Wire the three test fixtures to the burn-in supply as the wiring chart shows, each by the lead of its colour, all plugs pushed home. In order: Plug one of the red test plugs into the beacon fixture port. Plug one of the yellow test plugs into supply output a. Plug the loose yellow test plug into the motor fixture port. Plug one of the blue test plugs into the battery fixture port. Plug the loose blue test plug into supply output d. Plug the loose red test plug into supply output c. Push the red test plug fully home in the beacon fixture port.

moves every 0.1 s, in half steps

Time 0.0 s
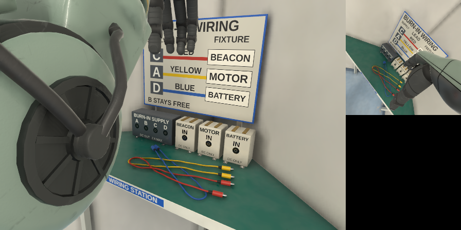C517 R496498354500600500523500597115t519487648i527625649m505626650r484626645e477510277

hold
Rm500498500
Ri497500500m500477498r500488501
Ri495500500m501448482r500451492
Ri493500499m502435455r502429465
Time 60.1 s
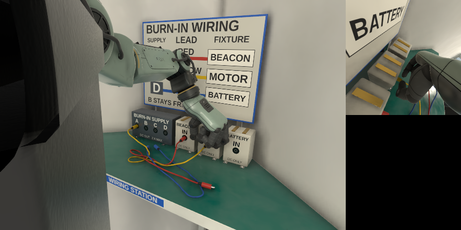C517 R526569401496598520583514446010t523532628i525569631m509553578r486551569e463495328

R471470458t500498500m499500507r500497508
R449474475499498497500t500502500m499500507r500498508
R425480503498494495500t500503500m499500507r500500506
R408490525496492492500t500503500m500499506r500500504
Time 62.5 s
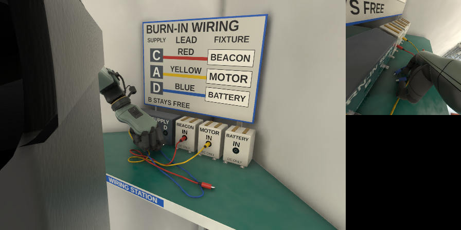C517 R480581418510599514582500443013t523534628i523579631m508552590r486548579e449489346

R499512497500482500500
R501512498500488500500
hold
R499502497500498500500
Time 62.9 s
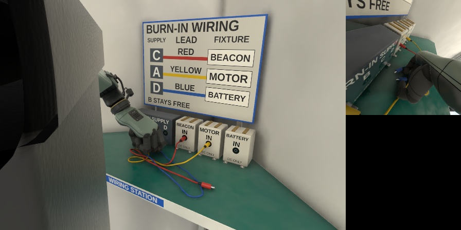C517 R480583417508599515586500450013t523534628i523579630m508552590r486548579e449491343

Rt499500501
hold
hold
R498504499500496500500t499501500i500498500
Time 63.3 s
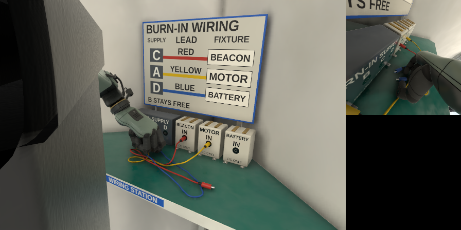C517 R480583417508599515587500450013t523534629i523579631m508552590r486548579e449491342

R498504499500494500500t499505500i500495500
R496504501500492500500
R496504501500492500500i500495500
R496504501500492500500i501495500
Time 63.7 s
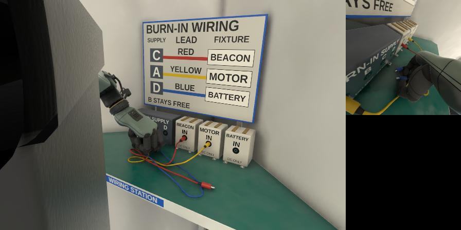C517 R479583418507599515589500455006t523538629i524574631m508552590r486548579e449492341

R496504499500492500500i501495500
R498504499500492500500t500501500i501495500
R499504497500492500500t499502500i500495500
Rt499503500i500495500
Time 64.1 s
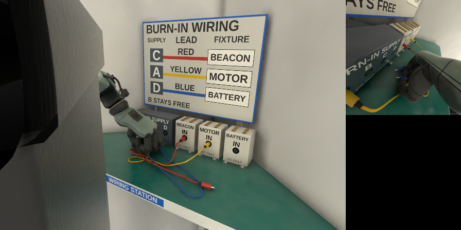C517 R479583418506599516592501460002t523539628i524569631m508552590r486548579e449493338

Rt499500500i499500500
Rt500508497i501492496m500500498r500500499
Rt502517491i504484490m500499496r500500496
Rt503523487i505478486
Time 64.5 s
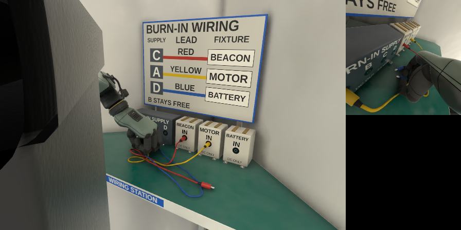C517 R479583418506599516592501461000t523542627i525566629m508552587r486548577e449493338

Rt503522488m500500496r500500496
Rm500500496r500500497
Rm500500496r500500497
R500500500t502522488i504480488m500500496r500501497
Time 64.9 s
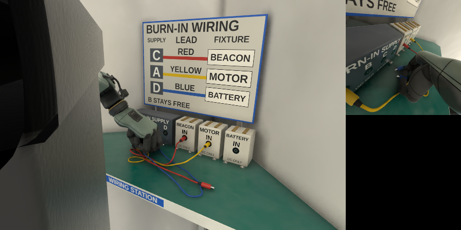C517 R479583417506599516592501461000t523542627i525566629m508552582r486548573e449493338

R500496500m500500496r500501497
R500488500t502521489i504481489m500500496r500501497
R500480500t502518491i503484491m500500496r500501497
R500474500t501514494i502487494m500500497r500501497
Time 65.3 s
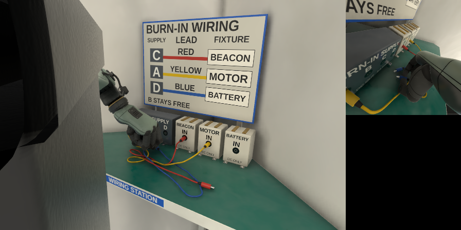C517 R479580417506599516592501461000t522542628i525566630m508552577r486550569e449493337

R500470500t501511495i502490495m500501497r500501497
R500472500i502489494m500502499r500501498
R500478500t502512494m500502499r500502499
R500488500r500501500
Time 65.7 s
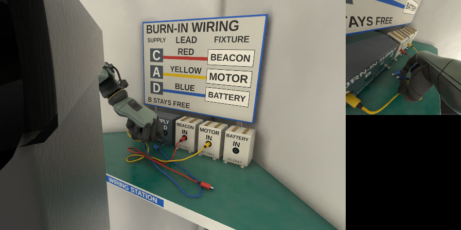C517 R479574417506599516592501461000t522542629i528566631m508554575r486552567e449494334

hold
R500500500
hold
R501498498
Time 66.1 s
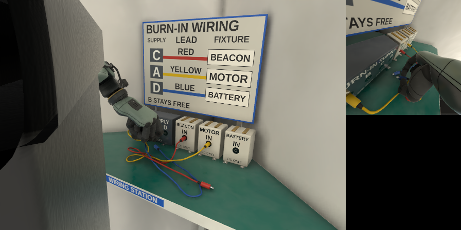C517 R479574417506599516592500461000t522542629i528566631m508554575r486552567e449494334

R504490482
R512480462
R529472438499504502500t502513494i499488493
R544470420501506504500
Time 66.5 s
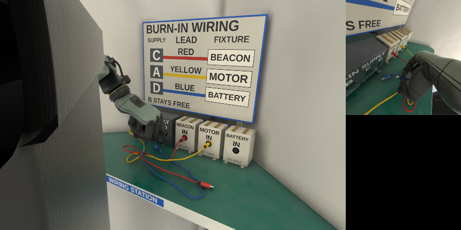C517 R483569407505599516591502459000t522542629i525566631m508554575r486552567e450497325

R557474418502508505500t503516492i502486491m500500501
R566480422502510505500t503518491i504484490
R571486428501510504500t503520489i504482488
R575490433501510504500t503522488i505480487
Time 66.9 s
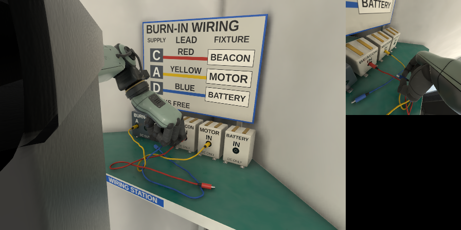C517 R498565390502598517588507453000t523543629i525566631m508554576r486552567e452499308

R582496438502512505500t503524486i505478484
R588502444503512503500
R592508452501510503500t503523486
R593516461501510503500
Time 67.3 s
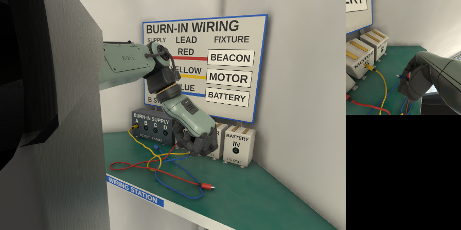C517 R517566379498598519584512446000t523543628i525566631m508554576r486552567e451499304

R595524477501510503500
R593530491502508501500
R570528500
R543522505
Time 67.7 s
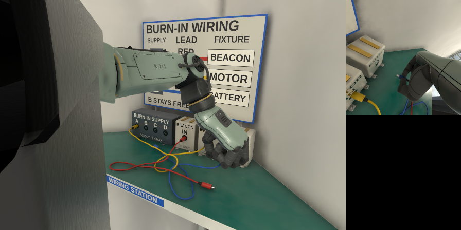C517 R534572377497598521581514443000t523543628i525566631m508554576r486552567e457499310

R521512506
hold
Rt503521488i505479486m500500499
Rt502517491i504482489r500501499
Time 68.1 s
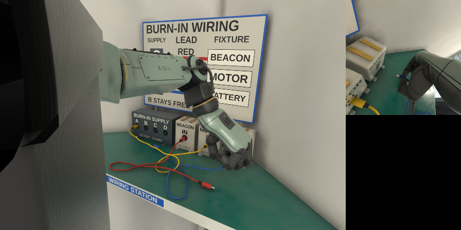C517 R536573377498598521581514443000t523543628i525566631m508554576r486552567e458498312

Rt501513493i503486492m500501497
Rt501511495i503488494m500501499
hold
Ri502488493m500499501r500499501
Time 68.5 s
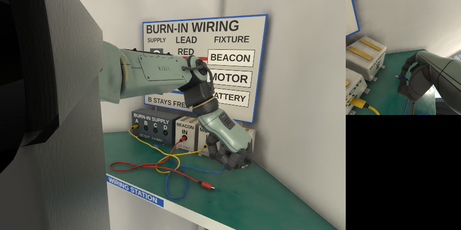C517 R536573377498598521581513443000t522542629i530565631m508555574r486553566e458498312

hold
R500500500499500502500
hold
hold
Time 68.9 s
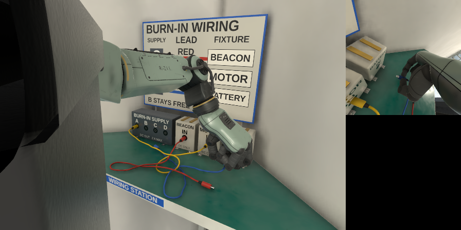C517 R536573377498598520581514443000t522543629i527565631m508554575r486552567e459498313

hold
hold
hold
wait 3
Rt503512494m500500501
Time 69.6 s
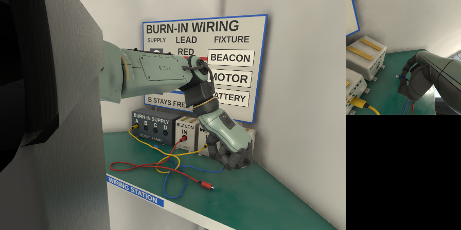C517 R536573377498598520581514443000t522543629i527565631m508554575r486552567e459498313

hold
hold
hold
hold
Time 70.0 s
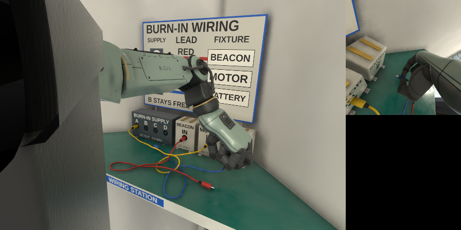C517 R536573377498598520581514443000t523543629i527565631m508554576r486552567e459498313

hold
hold
hold
hold
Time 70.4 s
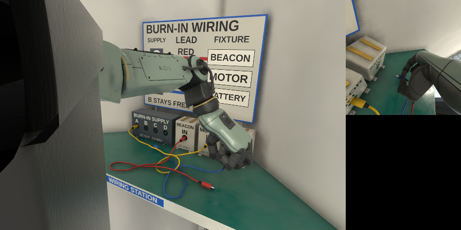C517 R536573377498598520581514443000t523542629i527565631m508554576r486552567e459498313

hold
hold
hold
R512494521492504504500
R523490542486508510500
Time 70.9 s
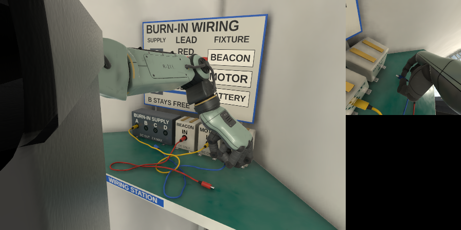C517 R537572380496598517579513440000t523543629i527565631m508554576r486552567e461498315

R529492551488506509500t503513493i500488492
R529498549t503516492i501486491
R521498535t503518490i502484489
R513496522t503520488i504482488
